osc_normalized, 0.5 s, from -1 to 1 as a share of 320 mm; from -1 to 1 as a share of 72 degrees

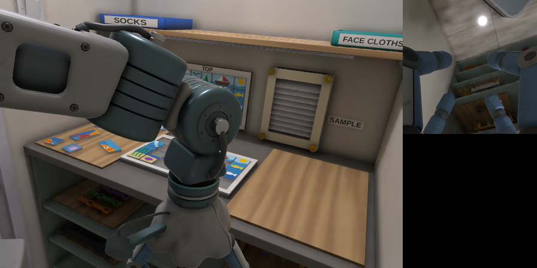R 450 0 98, 0 0 -100, 16 99 0, 70, tips 0 -45 157, 44 0 157, 0 45 158, -44 0 157. Base. Camera 417 -296 455, 12 92 -37, 99 -10 6

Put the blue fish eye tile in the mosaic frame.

[0.000, 0.000, 0.000, 0.000, 0.000, 0.000, 0.12, 0.000, 0.000, 0.000, 0.000, 0.000, 0.000, 0.000, 0.000, 0.000, 0.000, 0.000, 0.000, -0.384, -0.018, 0.077]
